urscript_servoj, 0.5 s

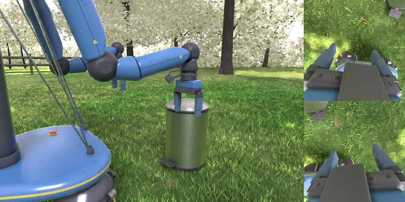R joints 16 11 94 0 -105 -16, 487 -334 415, 0 0 -100, 0 -100 0, 94. L joints -5 7 107 0 -113 5, 464 184 454, 0 0 -100, 0 -100 0, 94. Torso joints 277. Camera -70 -820 610, 60 77 -21, 79 -62 0
servoj([0.2819, 0.1969, 1.6344, -0.0001, -1.8314, -0.2819]) # right
rq_move(0) # right
servoj([-0.0832, 0.1172, 1.8630, -0.0001, -1.9805, 0.0834]) # left
rq_move(0) # left
set_torso([0.277])

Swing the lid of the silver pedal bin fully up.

servoj([0.2820, 0.2002, 1.6543, -0.0001, -1.8545, -0.2819]) # right
servoj([-0.0834, 0.1234, 1.8803, -0.0001, -2.0037, 0.0833]) # left
set_torso([0.223])
